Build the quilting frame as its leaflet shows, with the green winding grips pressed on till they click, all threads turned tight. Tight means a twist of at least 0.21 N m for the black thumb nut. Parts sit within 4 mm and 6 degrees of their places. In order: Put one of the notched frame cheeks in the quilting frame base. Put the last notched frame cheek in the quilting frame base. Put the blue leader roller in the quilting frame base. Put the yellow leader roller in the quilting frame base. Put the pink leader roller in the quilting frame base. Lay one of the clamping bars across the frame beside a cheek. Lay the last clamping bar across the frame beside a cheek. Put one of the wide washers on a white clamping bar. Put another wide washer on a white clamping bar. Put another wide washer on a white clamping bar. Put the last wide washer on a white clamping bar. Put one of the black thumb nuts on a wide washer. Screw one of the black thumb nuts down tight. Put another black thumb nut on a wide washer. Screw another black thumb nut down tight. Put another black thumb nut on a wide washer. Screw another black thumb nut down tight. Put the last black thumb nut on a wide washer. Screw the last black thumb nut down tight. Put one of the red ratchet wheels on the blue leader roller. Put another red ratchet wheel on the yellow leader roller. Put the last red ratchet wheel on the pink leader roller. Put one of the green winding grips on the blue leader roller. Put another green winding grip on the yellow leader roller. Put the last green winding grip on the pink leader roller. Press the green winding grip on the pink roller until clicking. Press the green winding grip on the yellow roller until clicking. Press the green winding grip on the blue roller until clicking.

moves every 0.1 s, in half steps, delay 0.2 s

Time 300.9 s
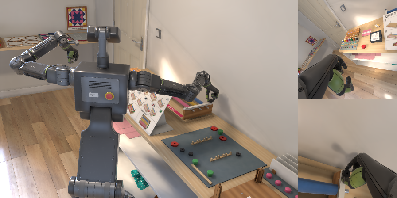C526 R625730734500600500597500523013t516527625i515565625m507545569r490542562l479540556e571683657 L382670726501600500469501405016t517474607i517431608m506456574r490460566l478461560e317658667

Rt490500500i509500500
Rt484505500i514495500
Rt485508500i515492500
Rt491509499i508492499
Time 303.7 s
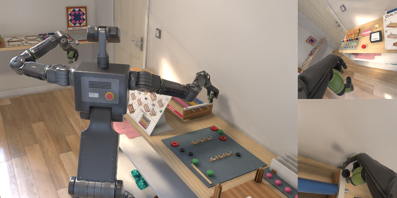C526 R625730734500600500597500523003t499533624i529557624m507545569r490542562l479540556e571683656 L382670726501600500469501405016t517474607i517431608m506456574r490460566l478461560e317658667

Rt508504500i496498499
Rt509504499i495498498
Rt510504499i494498498
Rt511504498i493498498
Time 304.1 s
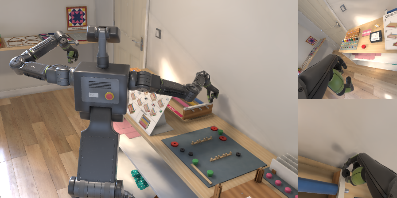C526 R625730734500600500597500523005t501532625i527558625m507545569r490542562l479540556e571683657 L382670726501600500469501405016t517474607i517431608m506456574r490460566l478461560e317658667

Rt512505498i494496498
Rt511506498i495495498
Ri497494499
Rt504500500i497501500
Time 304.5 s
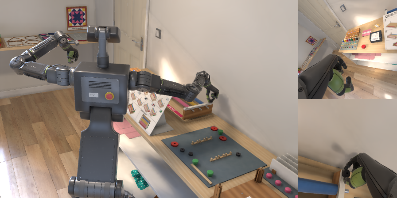C526 R625730734500600500597500523012t510528624i518563625m507545569r490542562l479540556e571683656 L382670726501600500469501405016t517474607i517431608m506456574r490460566l478461560e317658667

Rt503497500i499504500
Rt501496500i499504500
Rt496497500i504503500
R498498498t489501500i510499500
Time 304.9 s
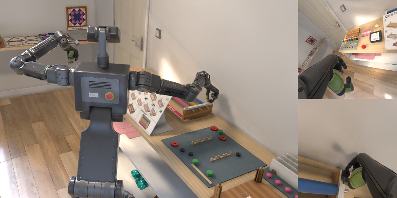C526 R625730734500600500597500523015t516526624i515566625m507545569r490542562l479540556e571683656 L382670726501600500469501405016t517474607i517431608m506456574r490460566l478461560e317658667

Rt484506500i515495500
Rt485508500i513492500
Rt493509500i506492500
Rt501509500i499492499
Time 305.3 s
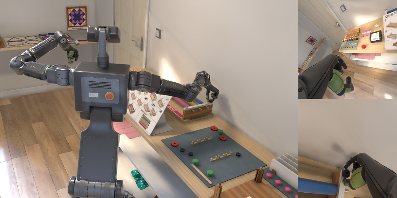C526 R625730734500600500597500523014t503527625i527565626m507545569r490542562l479540556e571683657 L382670726501600500469501405016t517474607i517431608m506456574r490460566l478461560e317658667

Rt507509499i495492498
Rt508506500
Ri497496499
Rt508504500i496497499
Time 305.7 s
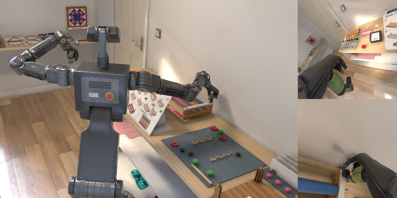C526 R625730734500600500597500523002t499534625i529557625m507545569r490542562l479540556e571683656 L382670726501600500469501405016t517474607i517431608m506456574r490460566l478461560e317658667

Rt509503499i495497498
Rt511503499i494498498
Rt511503499i493497498
Rt512505498i493497498
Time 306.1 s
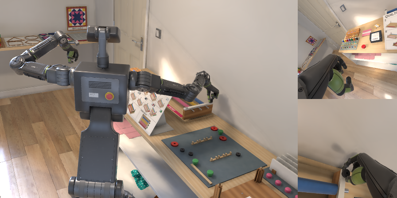C526 R625730734500600500597500523006t502531625i526559625m507545569r490542562l479540556e571683656 L382670726501600500469501405016t517474607i517431608m506456574r490460566l478461560e317658667

Rt511506498i493495498
Rt510507498
Rt506500500i497500500
Rt504498500i499502500
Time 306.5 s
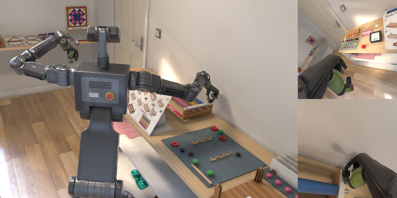C526 R625730734500600500597500523012t511527624i517564625m507545569r490542562l479540556e571683656 L382670726501600500469501405016t517474607i517431608m506456574r490460566l478461560e317658667

Rt502496500i499504500
Rt498497500i501503500
Rt491499500i507501500
Rt485504500i513496500
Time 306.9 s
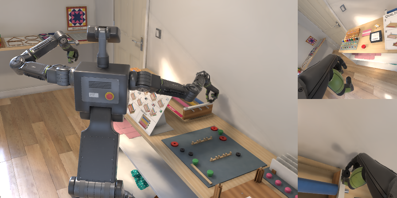C526 R625730734500600500597500523017t516525625i515567625m507545569r490542562l479540556e571683657 L382670726501600500469501405016t517474607i517431608m506456574r490460566l478461560e317658667

Rt484508500i515492500
Rt491509500i510492500
Rt498509500i502492499
Rt505509499i496492498
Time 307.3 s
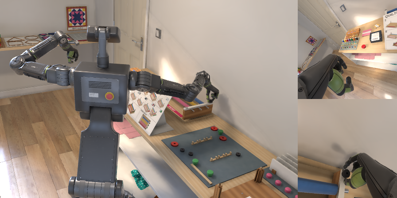C526 R625730734500600500597500523011t499528625i530563626m507545569r490542562l479540556e571683657 L382670726501600500469501405016t517474607i517431608m506456574r490460566l478461560e317658667

Rt507508499i495492498
Rt507505500i496496499
Rt507504500
Rt508504499i495497498
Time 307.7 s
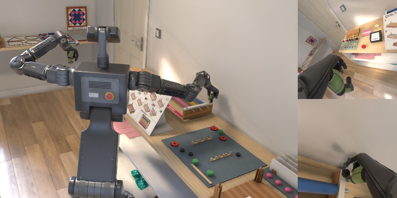C526 R625730734500600500597500523003t500533625i529557625m507545569r490542562l479540556e571683656 L382670726501600500469501405016t517474607i517431608m506456574r490460566l478461560e317658667

Rt510504499i494498498
Rt511504499i493498498
Rt512505498i493497498
Rt512506498i494496498
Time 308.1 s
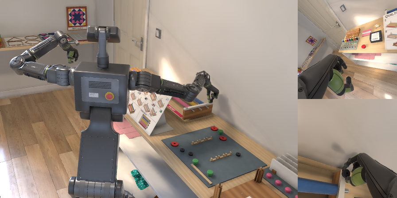C526 R625730734500600500597500523008t503530625i525561625m507545569r490542562l479540556e571683656 L382670726501600500469501405016t517474607i517431608m506456574r490460566l478461560e317658667

Rt511507498i495494498
hold
Rt503499500i497501500
Rt501496500i498504500
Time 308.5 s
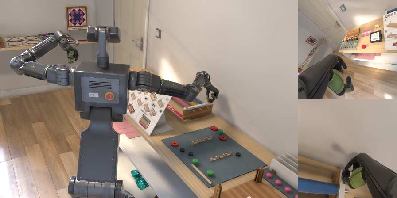C526 R625730734500600500597500523012t514527625i517564625m507545569r490542562l479540556e571683656 L382670726501600500469501405016t517474607i517431608m506456574r490460566l478461560e317658667

Rt499496500i499504500
Rt494498500i505502500
Rt487502500i512498500
Rt484506500i516494500
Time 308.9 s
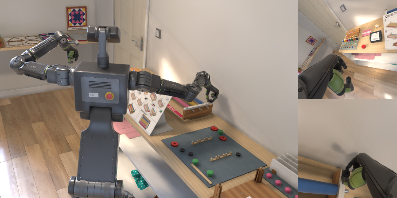C526 R625730734500600500597500523017t516524625i515568625m507545569r490542562l479540556e571683656 L382670726501600500469501405016t517474607i517431608m506456574r490460566l478461560e317658667

Rt487509500i512492500
Rt495509499i505492499
Rt503509500i498492499
Rt507509499i495492498
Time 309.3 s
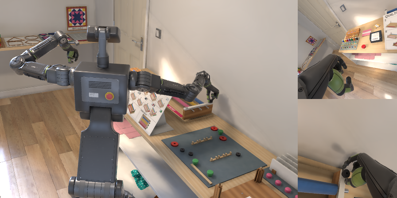C526 R625730734500600500597500523009t498530625i531562626m507545569r490542562l479540556e571683657 L382670726501600500469501405016t517474607i517431608m506456574r490460566l478461560e317658667

Rt508506500i495495499
hold
Rt508504500i496497499
Rt509504499i495498498
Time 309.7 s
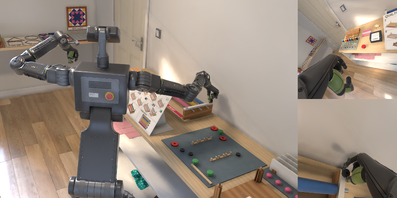C526 R625730734500600500597500523003t500533625i528557625m507545569r490542562l479540556e571683656 L382670726501600500469501405016t517474607i517431608m506456574r490460566l478461560e317658667

Rt511504498i494498498
Rt511505498i493498498
Rt511506498i493497498
Rt510507499i494496499
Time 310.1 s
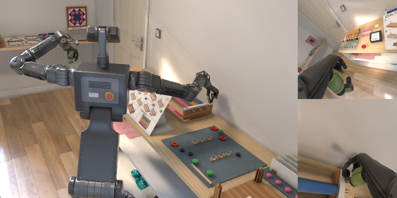C526 R625730734500600500597500523009t505529625i524560625m507545569r490542562l479540556e571683657 L382670726501600500469501405016t517474607i517431608m506456574r490460566l478461560e317658667

hold
Rt504500500i497501500
Rt502497500i498504500
Rt501496499i499505499
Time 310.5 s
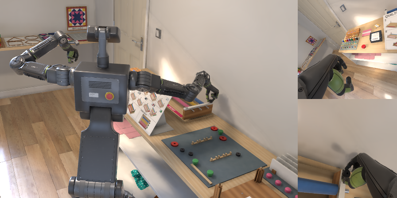C526 R625730734500600500597500523012t515528625i516564626m507545569r490542562l479540556e571683657 L382670726501600500469501405016t517474607i517431608m506456574r490460566l478461560e317658667

Rt496497500i502503500
R498498498t490500500i509500500
Rt484505500i514495500
Rt485508500i514492500
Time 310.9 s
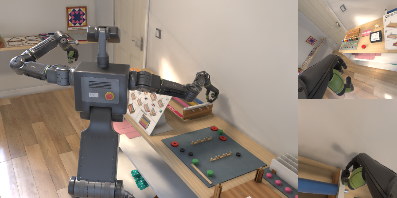C526 R625730734500600500597500523018t514524625i516568625m507545569r490542562l479540556e571683656 L382670726501600500469501405016t517474607i517431608m506456574r490460566l478461560e317658667

Rt492509499i508492499
Rt500509499i501492499
Rt506509499i496492498
Rt507508500i495492499
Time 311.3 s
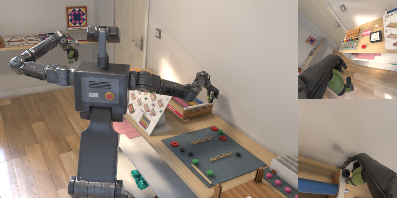C526 R625730734500600500597500523006t498531625i532560625m507545569r490542562l479540556e571683656 L382670726501600500469501405016t517474607i517431608m506456574r490460566l478461560e317658667

Rt508505500i496496499
Ri496497499
Rt509504499i495498498
Rt510504499i494499499
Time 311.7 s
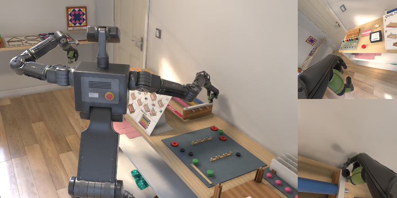C526 R625730734500600500597500523004t500532625i528557625m507545569r490542562l479540556e571683656 L382670726501600500469501405016t517474607i517431608m506456574r490460566l478461560e317658667

Rt511505499i493498499
Rt512505499i493497499
Rt511506498i493496498
Rt510507498
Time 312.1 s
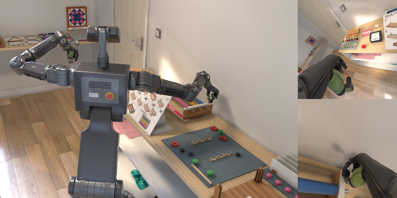C526 R625730734500600500597500523010t506528625i522562626m507545569r490542562l479540556e571683656 L382670726501600500469501405016t517474607i517431608m506456574r490460566l478461560e317658667

Ri498494498
Rt504499500i499502500
Rt502496500i499505500
Rt500496500i500505500
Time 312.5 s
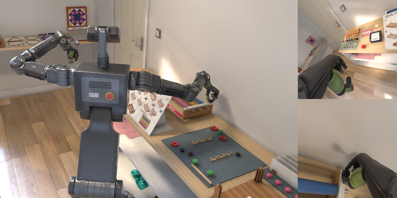C526 R625730734500600500597500523012t514527625i515564625m507545569r490542562l479540556e571683656 L382670726501600500469501405016t517474607i517431608m506456574r490460566l478461560e317658667

Rt493498500i506502500
Rt487503500i513497500
Rt484508500i516493500
Rt489509500i511492500
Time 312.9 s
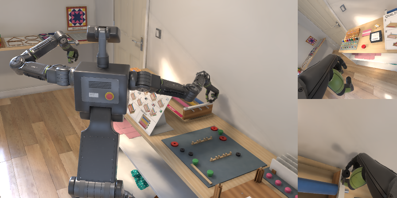C526 R625730734500600500597500523018t512523625i518568625m507545569r490542562l479540556e571683657 L382670726501600500469501405016t517474607i517431608m506456574r490460566l478461560e317658667

Rt496509499i503492499
Rt504509499i497492498
Rt506509499i494492498
Rt507505500i495495499
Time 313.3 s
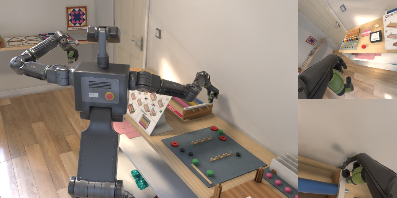C526 R625730734500600500597500523005t498532625i531559625m507545569r490542562l479540556e571683657 L382670726501600500469501405016t517474607i517431608m506456574r490460566l478461560e317658667

Rt507504500i496497499
Rt508504500i496498499
Rt509504499i495498498
Rt510504499i494498499
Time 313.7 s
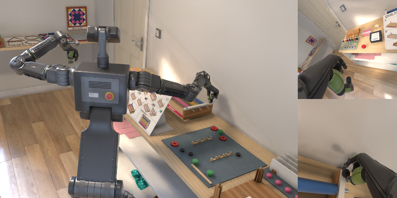C526 R625730734500600500597500523004t501532625i527557625m507545569r490542562l479540556e571683656 L382670726501600500469501405016t517474607i517431608m506456574r490460566l478461560e317658667

Rt511504498i493498498
Rt512505498i494496498
Rt511507498i495495498
Ri497494499
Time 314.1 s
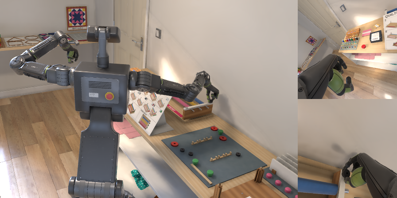C526 R625730734500600500597500523011t507528625i520562625m507545569r490542562l479540556e571683656 L382670726501600500469501405016t517474607i517431608m506456574r490460566l478461560e317658667

Rt505500500i497501500
Rt503497500i498504500
Rt502496500i499504500
Rt496497500i504503500
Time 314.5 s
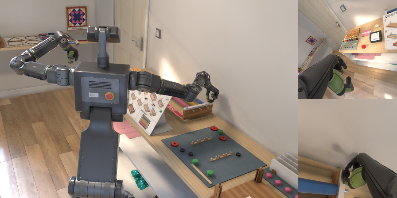C526 R625730734500600500597500523013t515527625i515565626m507545569r490542562l479540556e571683656 L382670726501600500469501405016t517474607i517431608m506456574r490460566l478461560e317658667

Rt489501500i511499500
Rt484506500i515495500
Rt485508500i513492500
Rt493509499i506492499
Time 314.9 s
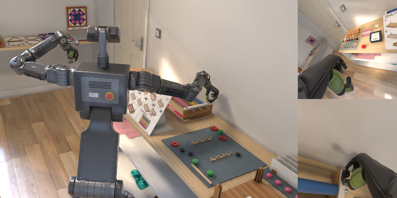C526 R625730734500600500597500523017t509524625i522567626m507545569r490542562l479540556e571683657 L382670726501600500469501405016t517474607i517431608m506456574r490460566l478461560e317658667

Rt501509499i499492498
Rt507509499i495492498
Rt508506500i495494499
Rt507504500
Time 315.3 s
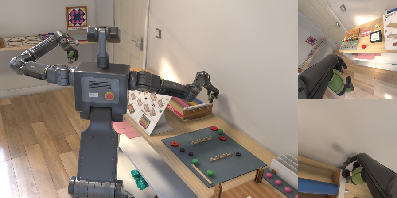C526 R625730734500600500597500523004t498533624i531559625m507545569r490542562l479540556e571683657 L382670726501600500469501405016t517474607i517431608m506456574r490460566l478461560e317658667

Rt508504500i496497499
Rt509503499i495497498
Rt510503499i494498498
Rt511504499i493498498
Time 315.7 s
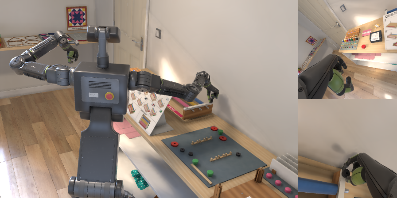C526 R625730734500600500597500523004t501532624i527558625m507545569r490542562l479540556e571683656 L382670726501600500469501405016t517474607i517431608m506456574r490460566l478461560e317658667

Rt512505499i493497499
Rt512506499i494495499
Rt511507498i496494498
Rt506500500i497500500
